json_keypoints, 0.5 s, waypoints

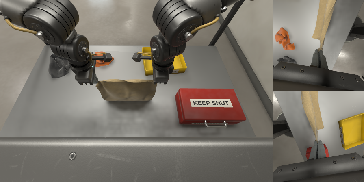R 417 -83 289, 14 0 -99, 99 1 14, 2. L 415 179 288, 14 0 -99, -99 0 -14, 2. Base. Head 0 61. Camera 115 0 732, 48 0 -87, 0 -100 0
{"right": {"points": [400.6, -83.4, 407.6, 406.1, -83.4, 287.2, 428.1, -83.1, 290.3]}, "left": {"points": [398.9, 179.6, 406.6, 404.3, 179.4, 286.2, 426.4, 179.5, 289.3]}, "base": [0.0, 0.0, 0.000], "head": [0.001, 1.065]}

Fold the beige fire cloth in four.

{"right": {"points": [368.5, -84.8, 349.6, 353.0, -84.6, 230.1, 372.9, -84.4, 229.2]}, "left": {"points": [368.3, 179.7, 348.7, 350.1, 179.6, 229.5, 374.4, 179.7, 228.3]}, "base": [0.1, 0.0, 0.000]}
